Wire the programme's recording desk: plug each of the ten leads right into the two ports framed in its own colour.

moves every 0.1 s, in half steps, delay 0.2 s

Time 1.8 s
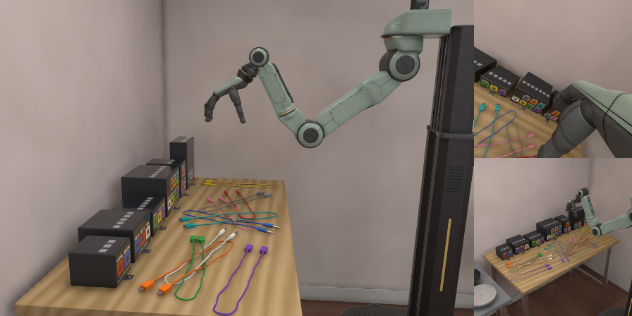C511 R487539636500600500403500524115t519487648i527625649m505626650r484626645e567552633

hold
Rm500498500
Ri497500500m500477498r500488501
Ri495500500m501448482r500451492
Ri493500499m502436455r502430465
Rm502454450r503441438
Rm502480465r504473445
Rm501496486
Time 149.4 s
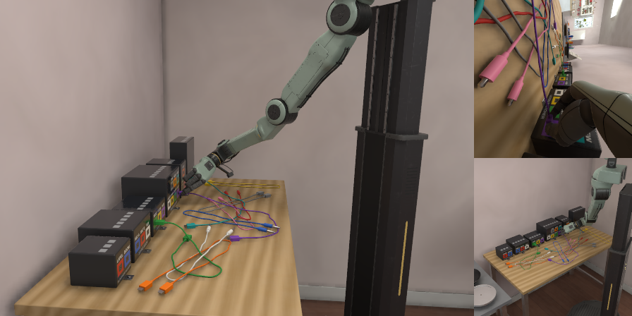C511 R446616651423564496498491400002t520544647i522576650m508554575r486552567e541532636

Re501508499
R494498503e507522493
Re513536487
Re514542486
Re514546486
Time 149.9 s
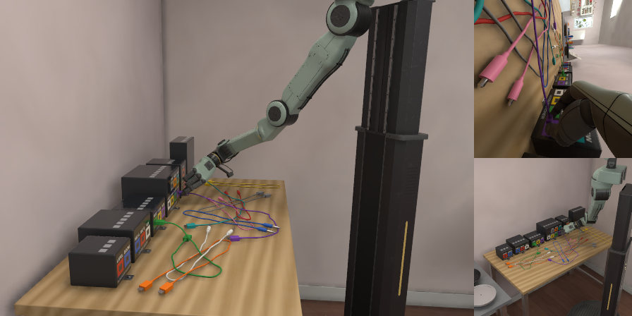C511 R446616651424564496498491400002t520544647i522576650m508554575r486552567e542534635

Re513546487
Re511544489
Re510540490
R496500501t505533484i507458480e507536493
Re504528496
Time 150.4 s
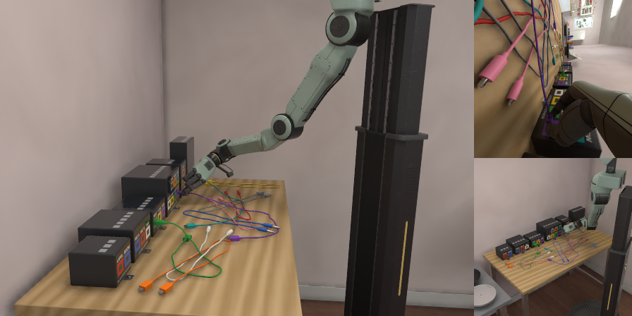C511 R446616651424565496498491400002t519544647i522576650m508554575r486552567e546547631

Re501520499
R494500503
hold
hold
hold
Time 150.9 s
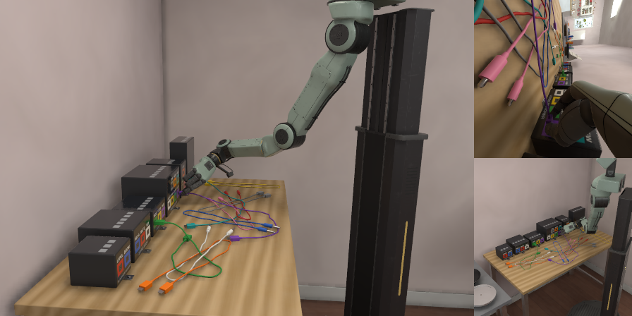C511 R446616651424565496498491400002t520544647i522576650m508554575r486552567e548554629

R493500504499500501500t505535483i508457479
R490502504497498503500t505536482i508456478
R490502504496498501500
R489500506
hold
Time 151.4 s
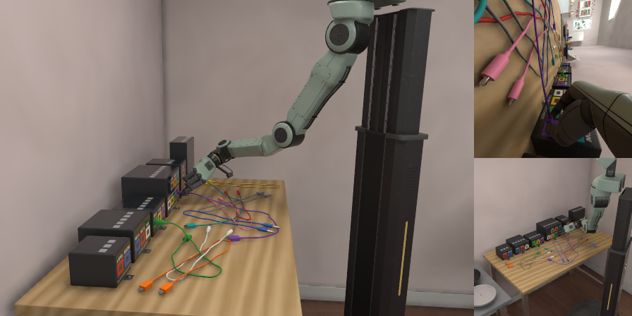C511 R446616651423564493500489401002t520544647i521576650m508554575r486552567e547553631

R489500503501500501500
hold
hold
R487502504500502500500t506537481i509455477
R486504503
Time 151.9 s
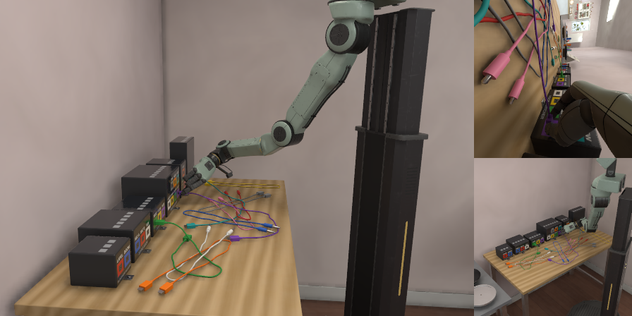C511 R446616651423563492501489401002t520544647i521576650m508554575r486552567e546552632

R484502501500506500500
R484502501501508501500
R484502504501502501500
R484502504501496501500
R484502507500494500500e482490516
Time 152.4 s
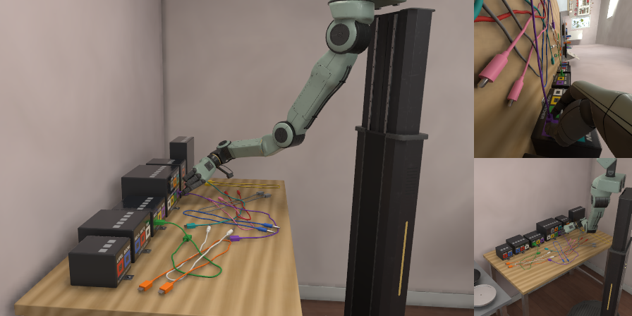C511 R446616651423564494498488401002t521544647i521576650m508554575r486552567e547553631

R484502507500496500500e482490516
hold
R486502503501506501500
hold
hold
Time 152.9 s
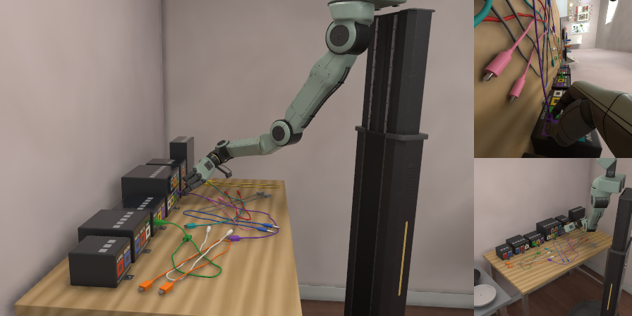C511 R446616651423564491502488401002t521545647i521576650m508554575r486552567e545551633

hold
R489500503
R492500503t504535482i509455478
R494502503t504535483i509456479
R497502503
hold
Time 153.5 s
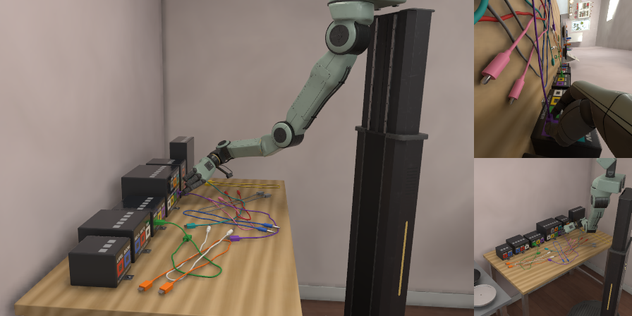C511 R446616651423563493500489401002t521544647i521576650m508554575r486552567e547553631

Rt504534484i508457480
hold
hold
hold
R496500501
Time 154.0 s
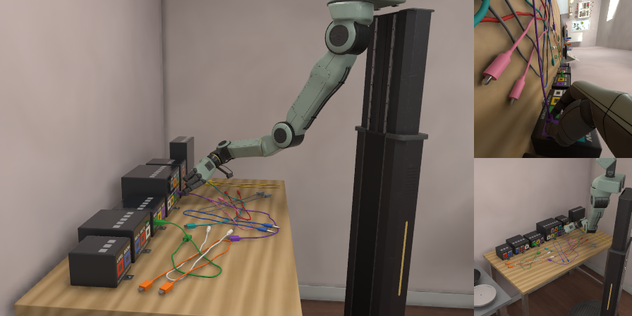C511 R446616651423563493500489401002t520544647i522576650m508554575r486552567e547553631

Rt504528487i506464484
Rt503521492i504471489m500500499r500500499
R497502503t503514495i503478493
R499500501t502509497i502484495
R500500503t502507498i502487497
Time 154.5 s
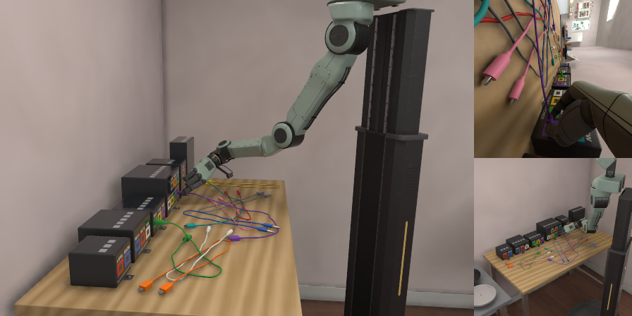C511 R446616651423563493500489401003t520543647i521575650m508554575r486552567e547553631

R500502503t502505499i501489498m500500501r500500501
Rt502505499i501491498
Rt503504499i501493498
Rt503504499m500500502r501499501
Rt503503499i501494498m500499503r501499502
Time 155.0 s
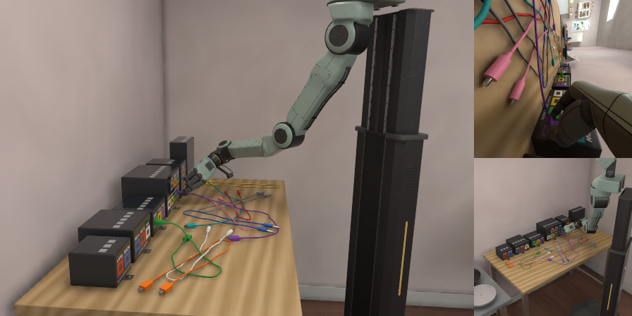C511 R447616651423563493500489401005t519540648i521575651m508554575r486552567e548553631

R500500500m500499503r500499503
Rt501503499i500495499m500500503
R501500499r500499502
R504500499m500500502r500499502
hold
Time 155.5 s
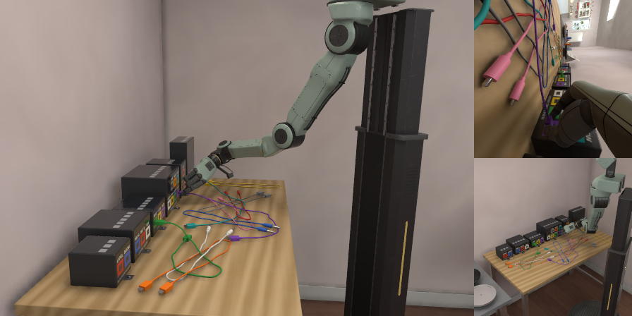C511 R447616651423563493500489401006t520540648i521575650m508553579r486551570e548554630

Rm500500502
Rr500500501
Rm500500501
Rt502508498i501492498m500500501r500500501
R499498501t504523492i504478492
Rt505538483i507463483m500500499r500500499
R497500503t507545476i510455476m500500497r500501497
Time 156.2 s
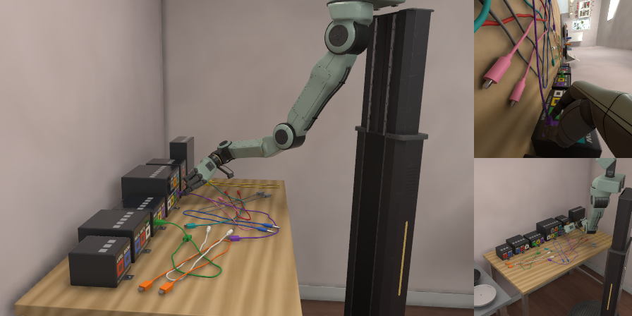C511 R447616651423563493500489401005t520540648i521574651m508553582r486550573e548554630

R496500504500498500500i509455475
R493498504503496500500i509454475m500500497r500501497
R492500506i510454475m500501497r500501498
R492500503r500501498
hold
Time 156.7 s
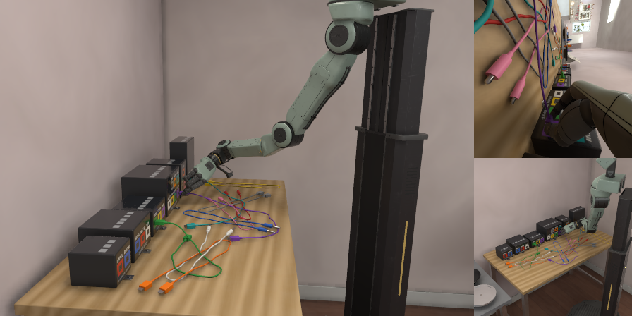C511 R447616651423563492502490401002t522544647i521575650m508553578r486551569e547553631

hold
R489500503506500500500t505543477i510451473m500500499
R486498503511500500500t506543476i511450472
R484498501511500500500
R483500503508500500500t504542476i511448470
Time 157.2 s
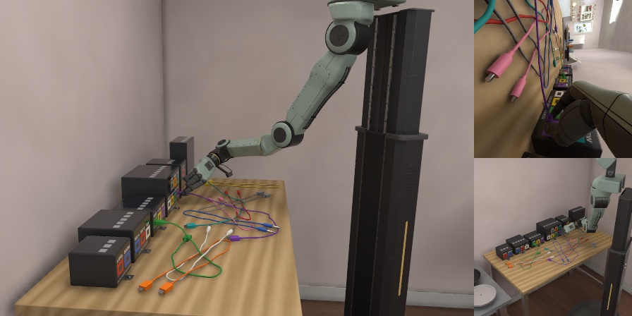C511 R446616651424564493503492400002t522545647i521576651m508554576r486552568e547553631

R483500506504498501500
R483498509503494500500t501538479i512445469
R484500504504500499500
R484502501507508501500t500534481i513442468
R487504496501512501500
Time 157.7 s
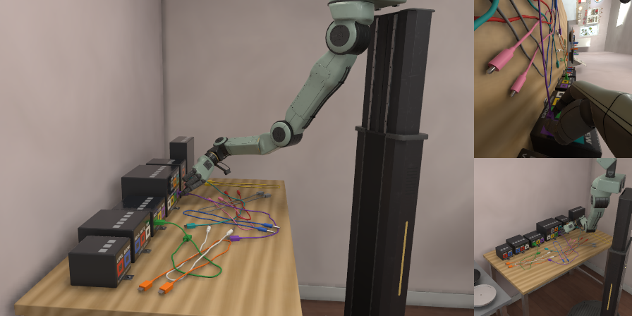C511 R445615652424565494506498400000t526551645i520581651m508554576r486552568e545552631

R489502497494512503500t498531483i513440467
R487502501492504503500
R486502506493494501500t496531483
R486500506499490501500
R484500504506492500500
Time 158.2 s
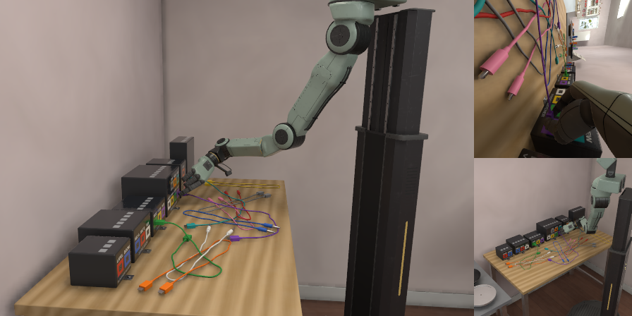C511 R445616651424564497500495400000t527552644i520582651m508554576r486552568e547554629

R484500501506500500500t495529484i513439466
R486500500501506501500
R486500500
hold
Rt494528485i513438465
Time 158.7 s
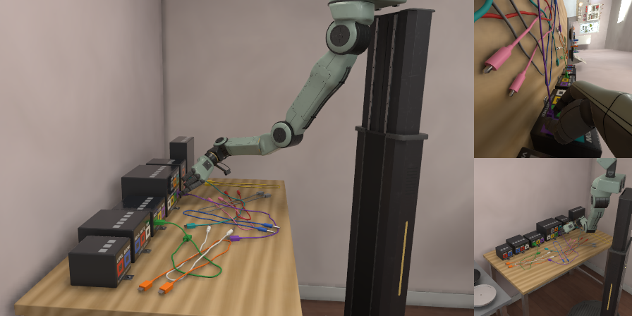C511 R445616651424565496503497400000t527553644i520583651m508554576r486552568e546553630

hold
Rt493527486i512441469
R486502503501498501500t492525487i511442470
R486502506501492501500t491524488i511443471
R484502507499490501500
R484502507499490501500t490523489i510444472
R483500509500490500500t499528485i510447475
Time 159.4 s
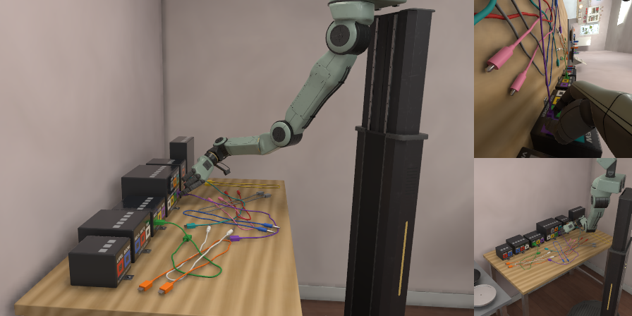C511 R445616652424565493507497400000t526553644i520583651m508554576r486552568e543550633

R483500509500492500500
R484500507499492501500
R484500507499492501500
Rt498527486i510447476
hold
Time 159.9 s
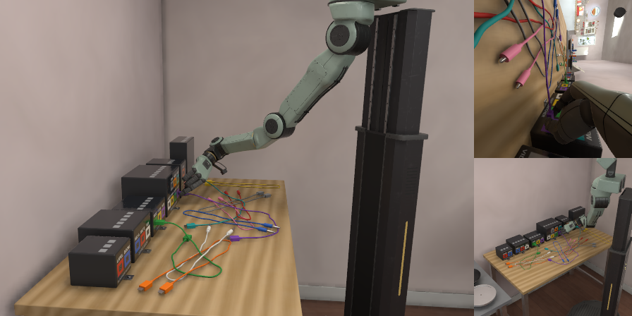C511 R445616652425564485516495401000t527553644i520583651m508554576r486552568e538544638

hold
hold
R489500503501506501500t497523488i510450478
R492500500501510501500t496521490i509452480
R493502499500510500500t497519491i509453481
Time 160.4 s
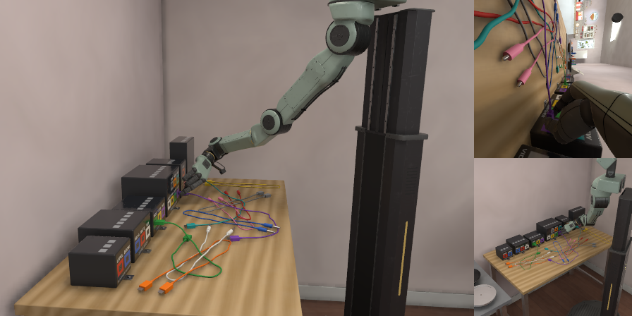C511 R444616653425564483518495402000t527553644i520583651m508554576r486552568e537543639

R496502499499510501500t496519491i508454482
R496502499499512501500i508456483
R496500499499510501500t497520491i508458484
R496500501499506501500i507460484
R494502503499504501500i507462485
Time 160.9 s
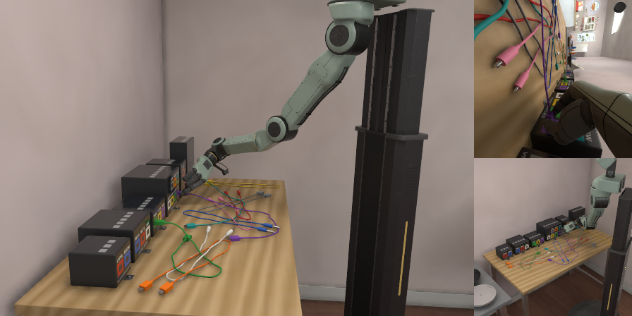C511 R445616652424564489509494401000t525548645i520580651m508554576r486552568e543550634

Ri507463485
hold
Rt498520491i506466487
R494500500500504500500t497514495i505472491
R497500497500506500500t497511497i503476493
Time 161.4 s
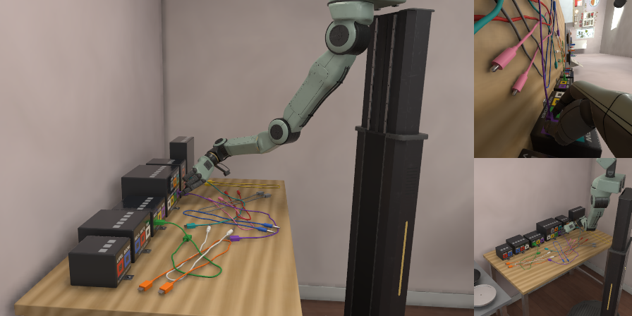C511 R445616652424564490508494401000t525547646i520579651m508554576r486552568e544550634

R499502493501508501500t497509497i500480494
R499502493501508501500t497508497i501483495
Rt498508497i502486496
R497502497t499508498i502487497
Rt499508498i502488497
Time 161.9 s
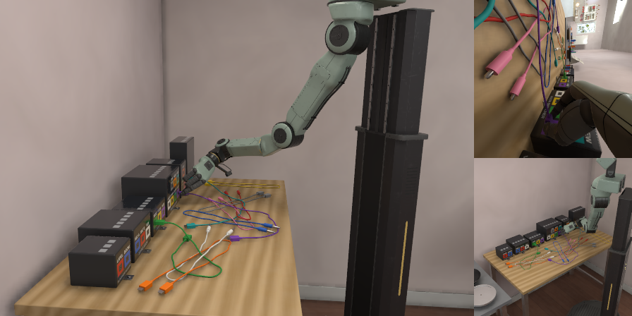C511 R446616651423564495502494400004t523543647i521576651m508554576r486552568e547554630

Rt499507498i502489497
Ri501490497
hold
Rt500506498i501493498
Rt500502500i501498500
R497500497t500499500i501500500
Ri500501500
